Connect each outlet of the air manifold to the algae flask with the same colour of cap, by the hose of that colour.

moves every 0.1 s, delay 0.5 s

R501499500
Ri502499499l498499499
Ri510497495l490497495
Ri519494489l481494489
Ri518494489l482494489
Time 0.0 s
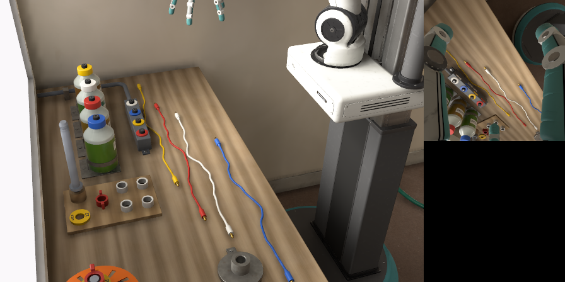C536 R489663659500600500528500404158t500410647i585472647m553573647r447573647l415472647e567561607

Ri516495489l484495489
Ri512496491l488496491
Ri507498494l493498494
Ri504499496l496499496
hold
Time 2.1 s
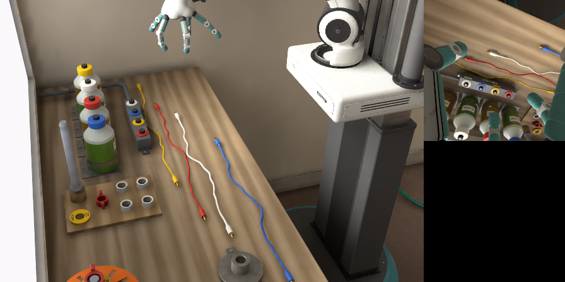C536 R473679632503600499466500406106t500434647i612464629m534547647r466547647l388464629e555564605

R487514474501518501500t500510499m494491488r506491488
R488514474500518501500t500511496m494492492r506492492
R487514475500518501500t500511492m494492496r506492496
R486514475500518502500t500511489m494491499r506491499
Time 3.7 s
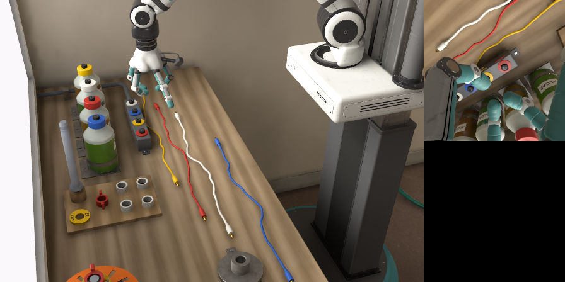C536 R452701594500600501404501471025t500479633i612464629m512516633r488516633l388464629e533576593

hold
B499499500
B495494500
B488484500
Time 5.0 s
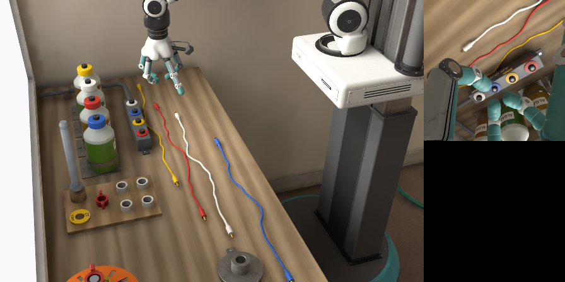C536 R461701617500600501404500471023t500480633i613464629m512516633r488516633l387464629e542576616

hold
hold
hold
hold
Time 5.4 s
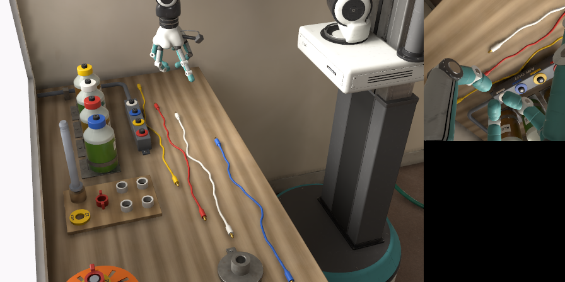C536 R467701633500600500404500471023t500480633i613464629m512516633r488516633l387464629e548576632

hold
hold
hold
hold
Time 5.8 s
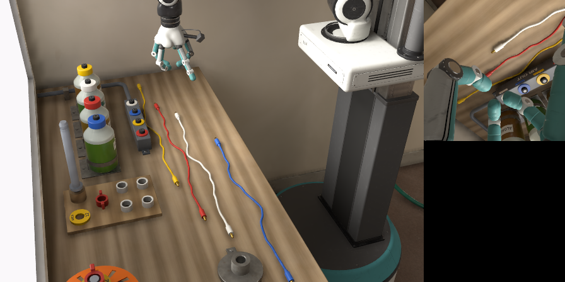C536 R467701632500600501404501471023t500480633i613464629m512516633r488516633l387464629e548576633

R501501500
R501506501e500508500
R501514501e500516500
R501521500e499521500
R501525500e497523500
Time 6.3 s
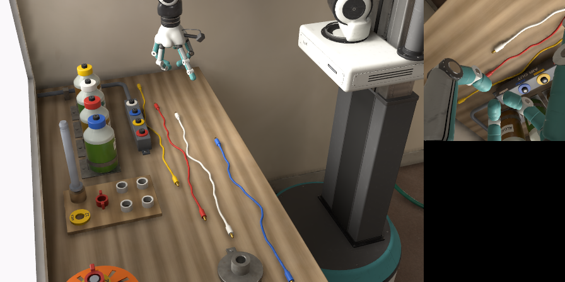C536 R467701633500600501404500471023t500480633i613464629m512516633r488516633l387464629e548576633

R501524501e498523500
R501521501e499522500
R501518501e500520500
R501518500e500520500
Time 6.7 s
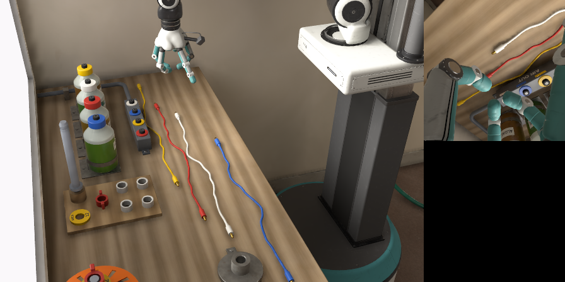C536 R467704633500600501404500471023t500480633i613464629m512516633r488516633l387464629e548579633

R501518500e500520500
R501519500e500520500
R501515501e501519500
R501508501e503514500
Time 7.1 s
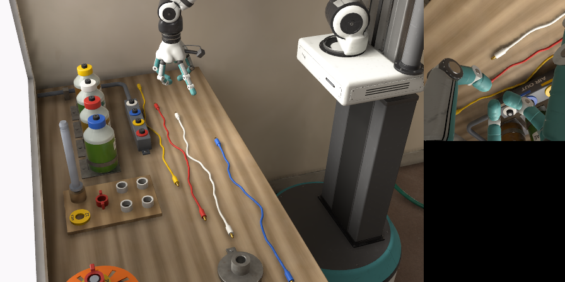C536 R467715633500600501404500471023t500480633i613464629m512516633r488516633l387464629e547589633

hold
hold
R500500500
hold
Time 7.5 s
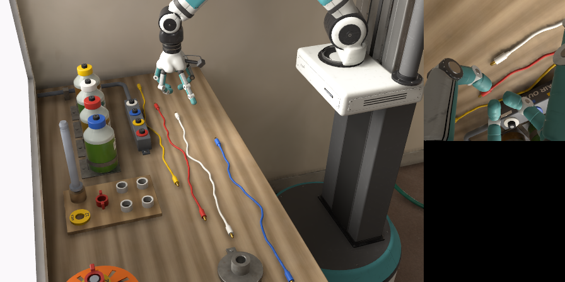C536 R467724633500600501404500471023t500480633i613464629m512516633r488516633l387464629e547598633

hold
R503521495
R504540490499501501500
R503530492
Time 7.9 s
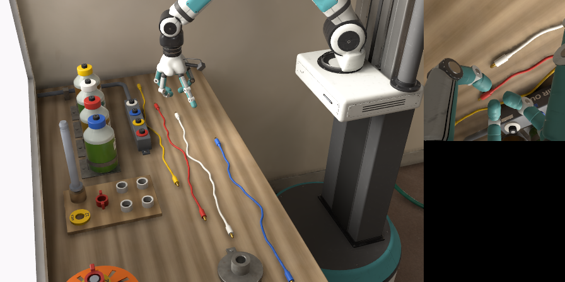C536 R467726633500600501404500471023t500480633i613464629m512516633r488516633l387464629e548601633

hold
hold
R501499501
R501502499
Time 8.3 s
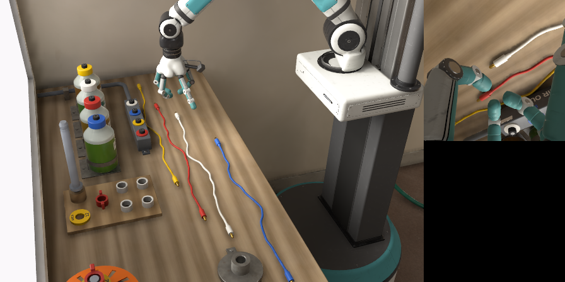C536 R468733631500600500404500471023t500480633i613464629m512516633r488516633l387464629e544605632

R504511491
R507520485
R506521489500501500500
R503516496
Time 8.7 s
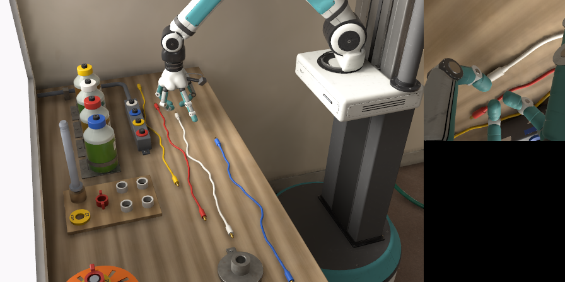C536 R468737630499600500404499472023t500480633i613464629m512516633r488516633l387464629e543606632

R501510500500500500500
R501506501
hold
hold
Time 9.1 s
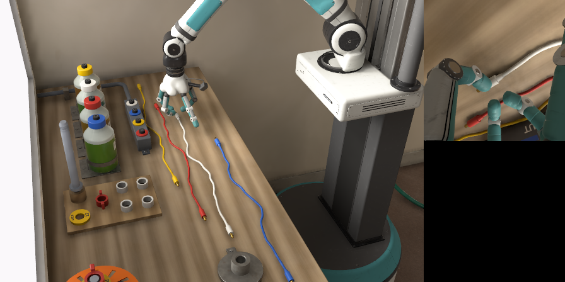C536 R469742626500600500404500472023t500480633i613464629m512516633r488516633l387464629e542607630

hold
Rt500504500m498497500r503497500
Rt500505500m497496500r503496500
Rt500505500m497496500r503496500
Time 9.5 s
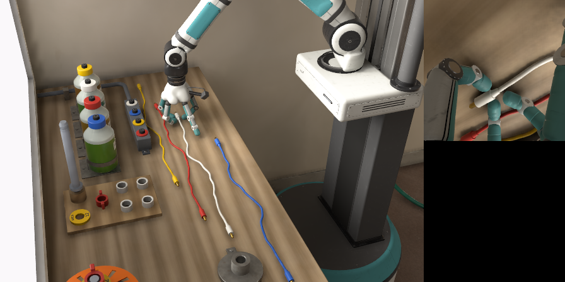C536 R470748625500600500404500472023t500480633i613464629m512516633r488516633l387464629e539610629

Rt500505500m496496500r503495500
Rt500505500m496496500r503495500
Rt500500499m497495500r500500499
Rt500499499m497495499
Rt500502499m499499499r502497498
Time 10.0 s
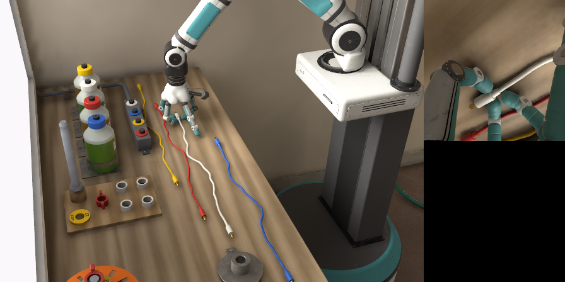C536 R470748625500600500404500472017t500484633i613464629m510513633r490513633l387464629e539610629

Rt500508496i498500502m497496496r505493496l502500502
Rt500513492i495501504m495493492r508489492l505501504
Rt500511492i493502506l507502506
Ri494502505m495494494l506502505
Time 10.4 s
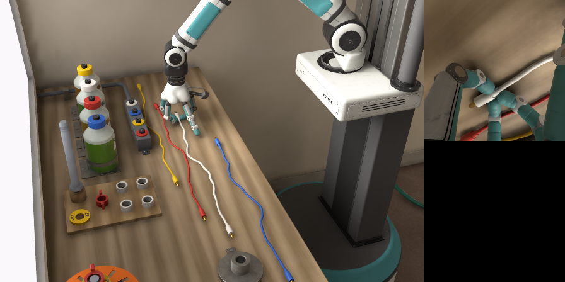C536 R470748625500600500404500472011t500486633i613464629m506509634r491512634l387464629e539610629

Ri494502505l506502505
Ri494502505m495493494l506502505
Ri494502505l506502505
Rt500510492i494502505m495493493l506502505
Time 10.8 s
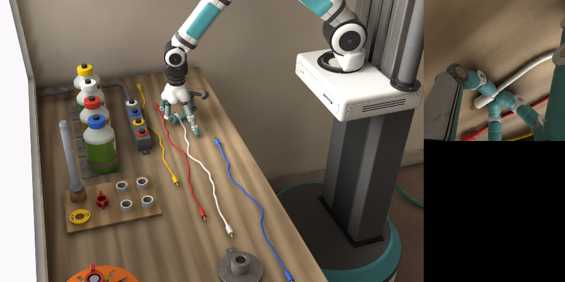C536 R470748625500600500404500472007t500488632i610464632m505507632r493511633l390464632e539610629

Rt500511491m494492492r507489491l505502504
R500493500t500513490m493491491r508488490
R500481500500500501500
R500472501498503503500
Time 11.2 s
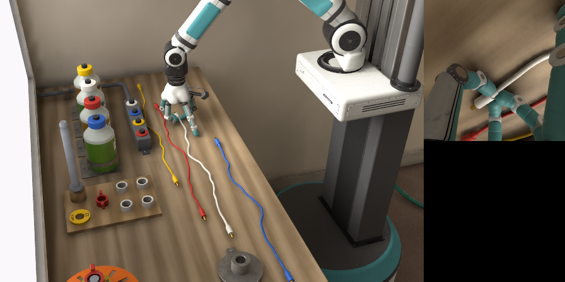C536 R470748625500600500404500472007t500488632i605466636m505507632r493511633l395466636e539610629

R499468502494508506500
R497469502492512507500
R496470502491513506500
R495472502490514505500
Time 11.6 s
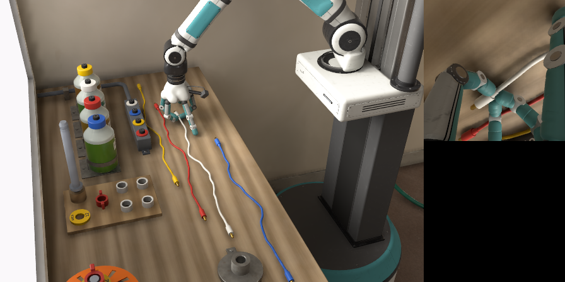C536 R470744625500600500404500472006t500489632i601467640m505507632r493511633l399467640e541608629

R493472502489514505500
R492472502489514505500
R490472502489514505500
R488473502489513506500
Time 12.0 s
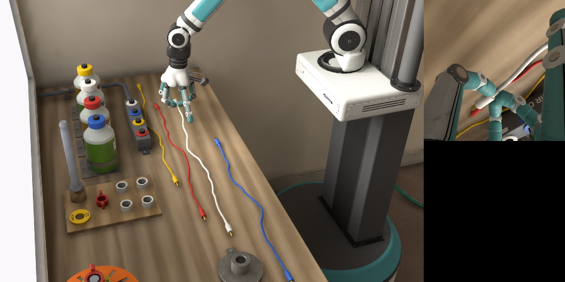C536 R468732625491599492402490486006t500489632i600467640m505507632r494511633l400468640e548602631

R485475502489513506500
R483477502489513505500
R479478502489513505500
R476481501488513505500
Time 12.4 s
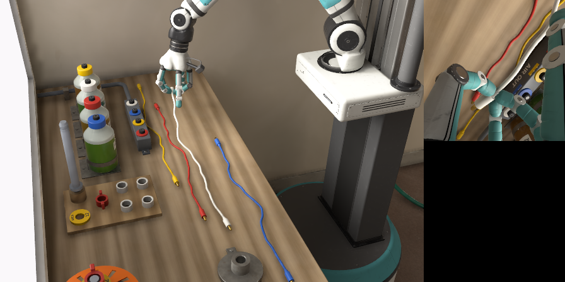C536 R465720625480596479402482510006t500489632i600467640m505507632r494511633l400468640e556596635

R473485501487513505500
R471491501487513505500
R469499501487512504500
R469507500487512502500
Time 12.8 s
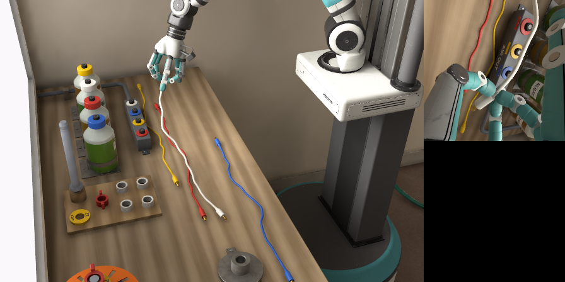C536 R455708626466588468409477535006t500489632i600467640m505507632r494511633l400468640e560594637

R471514499487513500500
R476521497487512499500
R480527496487511497500
R485529496490508497500
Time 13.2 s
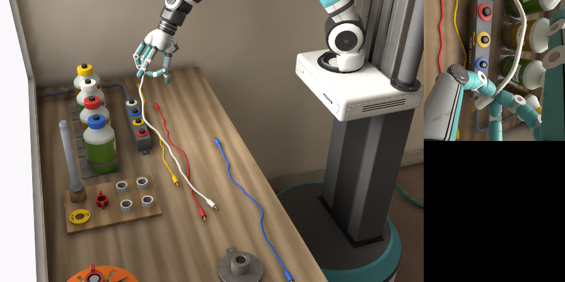C536 R444704626455580461418480554006t500489632i600467640m505507632r494511633l400468640e557596639

R491526496
R496518497499501500500
R499507499
hold
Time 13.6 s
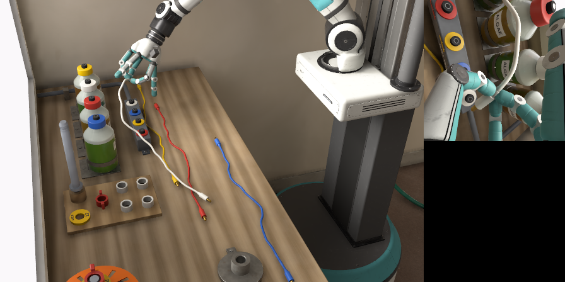C536 R431711625448572455430494571006t500489632i600467640m505507632r494511633l400468640e546604641

hold
R501499500
hold
R497504504
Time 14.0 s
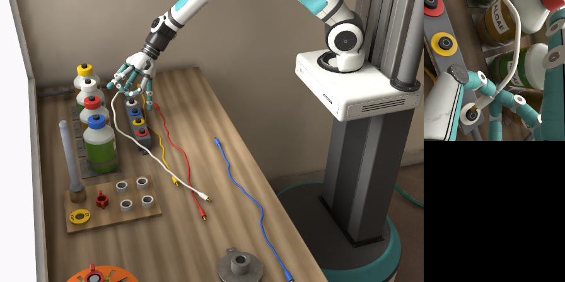C536 R427722623447571453434500575006t500489632i600467640m505507632r494511633l400468640e538612642

R491513513t500512491m494492492r507488491
R491516515
R497511509t500511491r506489491
R502505504
R503504502
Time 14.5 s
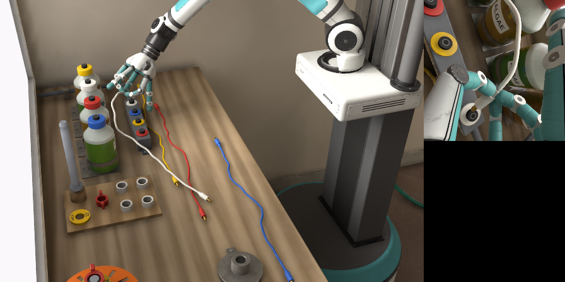C536 R427722623447571453434500575006t500489632i600467640m505507632r494511633l400468640e537613642

R503504501m494493493
R503503502
R504503504
R504502505499500501500
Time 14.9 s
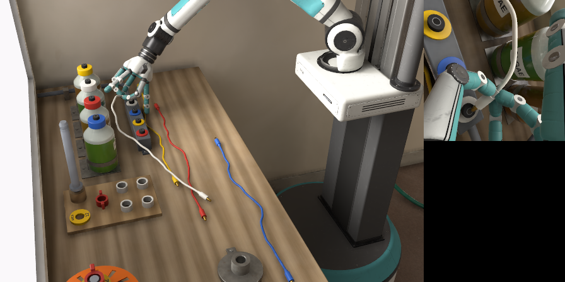C536 R423727628447571453433500575006t500489632i600467640m506507632r494511633l400468640e534617644

R505501507
R506500509499500501500
R506499510499500501500
R506500511499500501500
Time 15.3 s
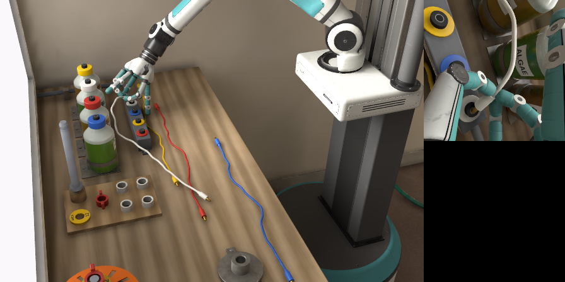C536 R424728628447571453434500575006t500489632i600467640m506507632r494511633l401468640e534617645

R507501511
R507502511499500501500
R507503510
R506506509
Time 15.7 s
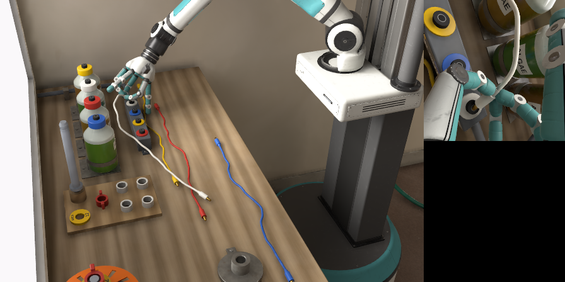C536 R425727629446569452433500575006t500488633i600467640m506506632r494511633l401468640e534617645

R505506507500500500500
hold
hold
hold
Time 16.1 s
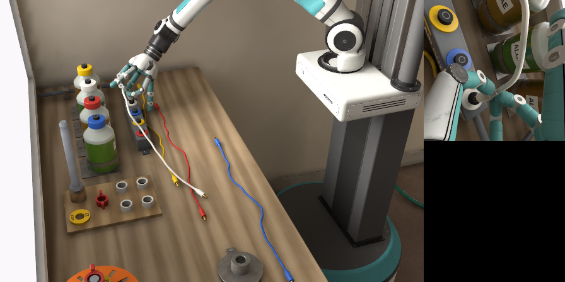C536 R427725632445567451434500575006t500487633i600467640m506506631r495511633l401468640e536615647

R502504504500500498500t500515488m494493493r506488490
R502504505498500497500t500519484m492489490r509485486
R502508505t500520482m491489489r509484485
R501513504
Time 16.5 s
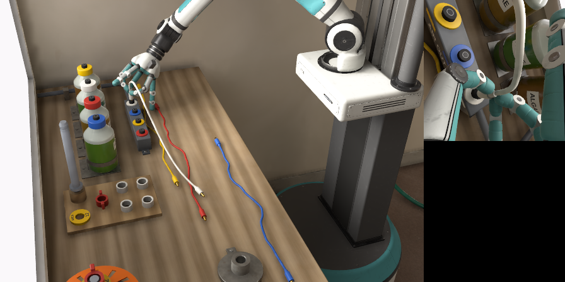C536 R428726633444566450433501575006t500487634i600467640m505506630r495511633l400468640e536615648

R501516503
R501519503
R501521503
R502519503501501499500
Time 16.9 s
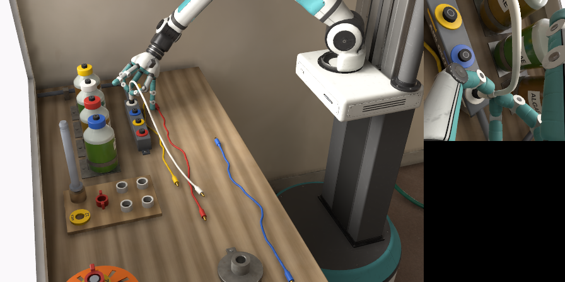C536 R429726634446566449433504575006t500487634i600467640m505506630r495511633l401468640e536616649

R502519503
hold
hold
R502508501t500518485m491490490r507486487
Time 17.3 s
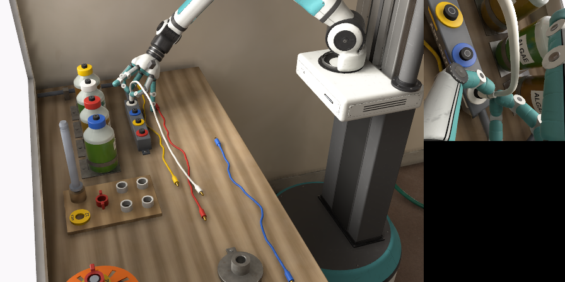C536 R428727634446566448433504574006t500487633i600467640m505506630r495511633l400468640e534617649

R501499500t500517486m492491491r507486488
R501497500t500516487m492491492r506487489
hold
Rm493492493
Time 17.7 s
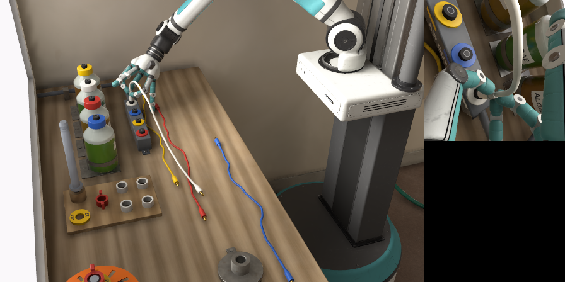C536 R428728634446566448434504575006t500487633i600467640m506506630r496510632l401468640e534617649

Rt500515488
Rr506488489
R501499501t500510491i503499498m497496496r503492492l497498497
Rt500500496i506498495m502504500r498500497l492497494
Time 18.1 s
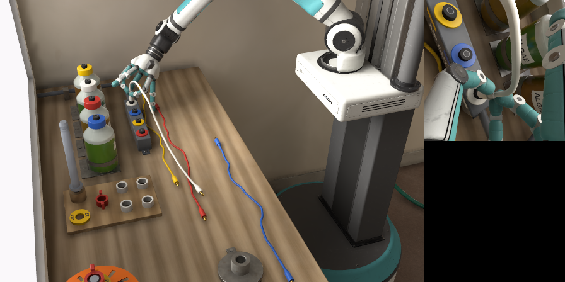C536 R428727634446567449434505575005t500487633i600467640m505506630r495510633l401468640e535616649

Rt500494499i511496491m506510502r494505499
Rt500493500m507511503r494505500l486496489
R502498501t500493501i509497492l490497491
R502497501t500497500i504499496m503504501
R504498502i503499497m501501500
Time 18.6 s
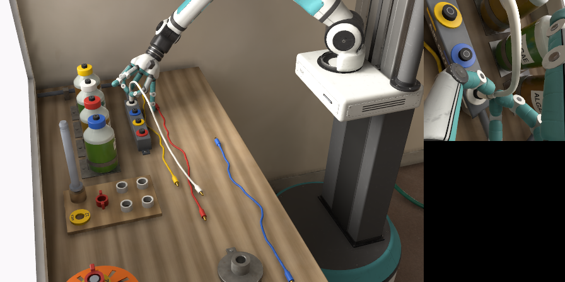C536 R428727634446567449434504575006t500487633i601467639m505506630r495511633l400468640e535616649

R506498505t500501500i504499496l496499496
R511497509502500498500i503499498
R517495514504499495500i504499496
R523491519507500492500i503499497
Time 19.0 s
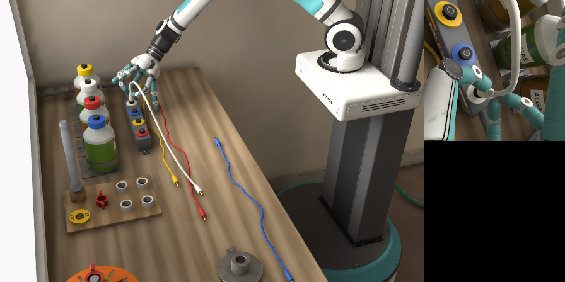C536 R429727634446567449434504575024t500480633i610464632m511516633r489515633l390464632e535616649

R527488523510500489500i502500498
R527487523511500488500
R525487522510500489500
R515492513506500493500
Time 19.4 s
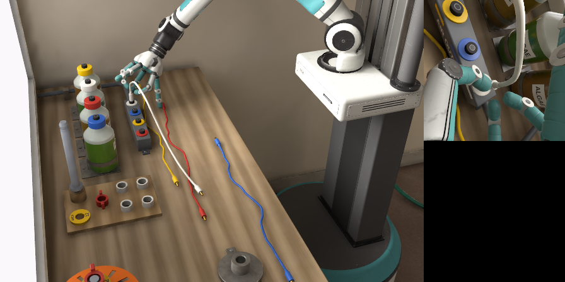C536 R433726638448570451434504575024t500480633i611464631m512517633r488516633l389464631e538613650

R505497504
R501500500501500499500
R501499500
hold
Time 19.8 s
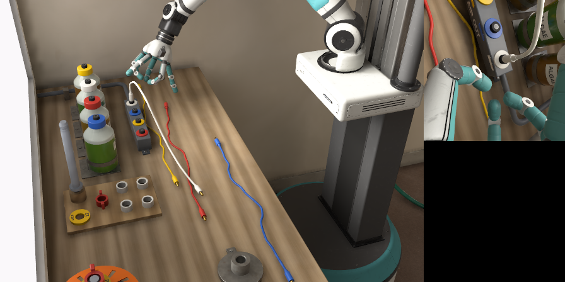C536 R443722647459582461435503576024t500480633i613464629m512517632r488516633l389464631e544607650

hold
hold
R501499499
hold
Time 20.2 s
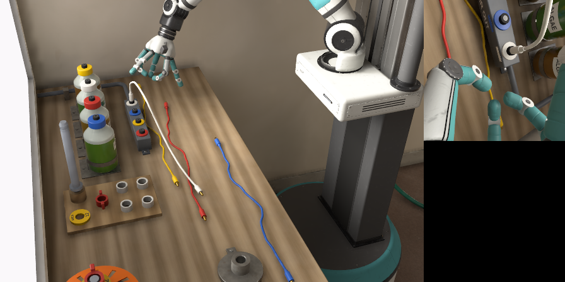C536 R446721649463586464435503576024t500480633i613464629m512517632r488516633l389464631e547605649

R501499499
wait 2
R510490499501498500500
R519482496503496499500
R524480482504492499500
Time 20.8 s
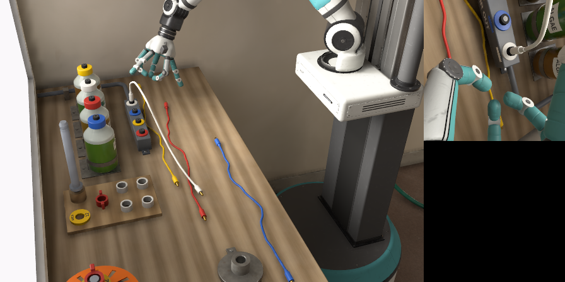C536 R446720649463586464435503576024t500480633i613464629m512517632r488516633l389464631e547604649

R525484465505488498500
R523489455506485497500
R521493453506484497500
R519497453506483497500
R517498453505483497500
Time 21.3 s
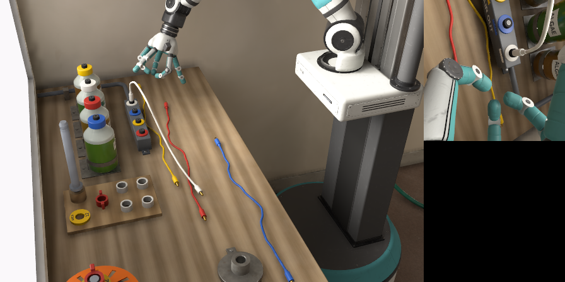C536 R450717648464587465433502574024t500480633i613464629m512517632r488516633l389464631e551601648

R515500453505483498500
R515501453506483498500
R514502454506483498500
R513502455505483499500
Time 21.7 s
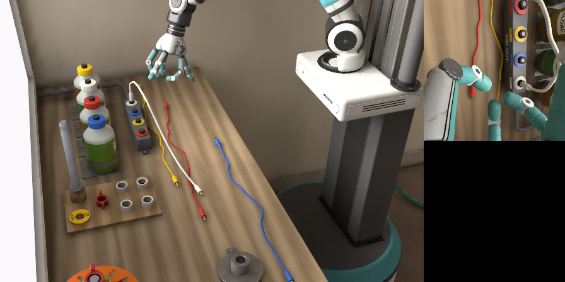C536 R461712628476591466417499556024t500480633i613464629m512517632r488516633l389464631e558595637

R513504455505483499500
R513505455506483499500
R512506455506483500500
R512506456506483501500
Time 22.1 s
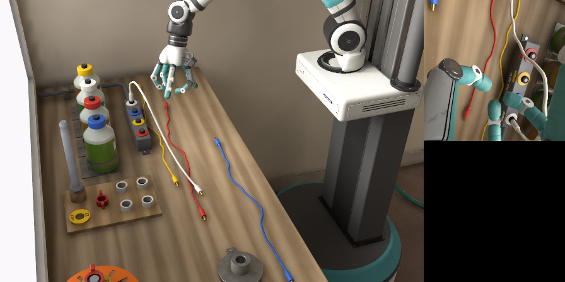C536 R467712610486594470406498535024t500480633i613464629m512517632r488516633l389464631e559594631

R512507456506483501500
R512508455506483501500
R512510454506484501500
R512512454506484501500
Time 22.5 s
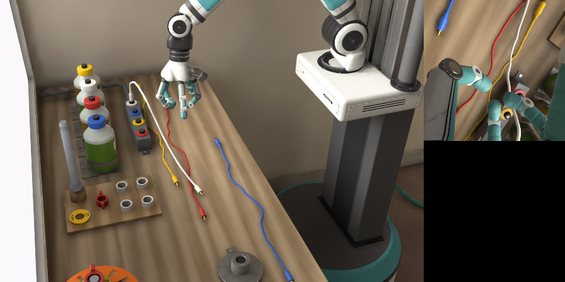C536 R473714589495597476400497509024t500480633i613464629m512517632r488516633l389464631e558596623

R512515454506484502500
R511517456506484502500
R510520461505486501500
R508522468504489499500
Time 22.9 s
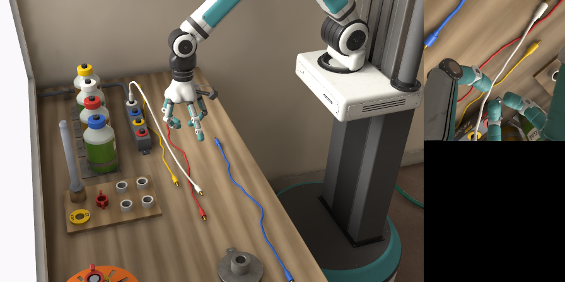C536 R478718569499599486402496482024t500480633i613464629m512517632r488516633l389464631e556599612

R505522479502494499500
R503520488
R502511495
hold
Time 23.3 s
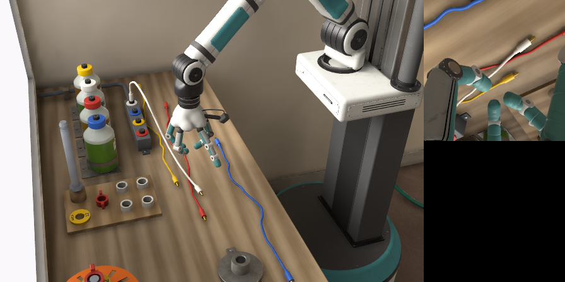C536 R483725549499600496409497458024t500480633i613464629m512517632r488516633l389464631e554605599

hold
R501499502500500500500
R501502501
R502514499500503500500
